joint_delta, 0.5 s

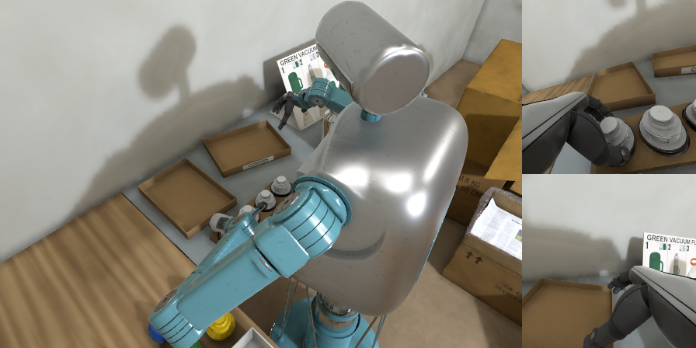R joints 1 41 0 130 18 -80 82, 452 -338 1015, 37 34 -86, 67 -74 0, 89, tips 15 -5 124, 21 99 125, 4 99 125. L joints 43 46 -91 127 -5 -69 114, 356 95 892, 10 -39 -92, -98 -18 -3, 54, tips 19 -11 124, 23 -80 125, 4 -80 124. Torso joints 399. Base. Camera -115 601 1796, 41 -59 -70, -83 -56 -1

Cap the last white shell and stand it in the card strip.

R499500500499499501500501t500500500i500500500m500500500 L542534519571562463478513t496506500i498494500m500492501 B500500500
